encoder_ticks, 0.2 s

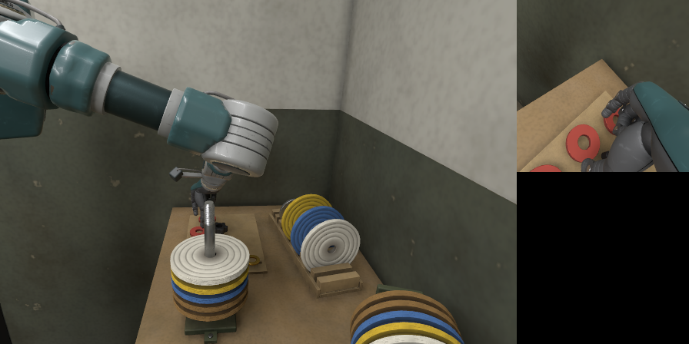R joints 69 25 -108 93 83 -30 -19, 425 88 59, -6 0 -100, 9 100 -1, 39, tips 15 10 124, 15 84 125, 6 43 75, -10 40 66, -21 39 59. Torso joints 776. Base. Camera 135 -718 527, 48 80 -36, 86 -50 4
2831,2330,817,3103,2993,1703,1835,39,15,10,124,15,84,125,6,43,75,-10,40,66,-21,39,59,776,0,0,2048

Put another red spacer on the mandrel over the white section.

2819,2328,818,3091,2996,1713,1820,39,15,10,124,15,84,125,7,43,75,-10,40,65,-21,39,59,776,0,0,2048
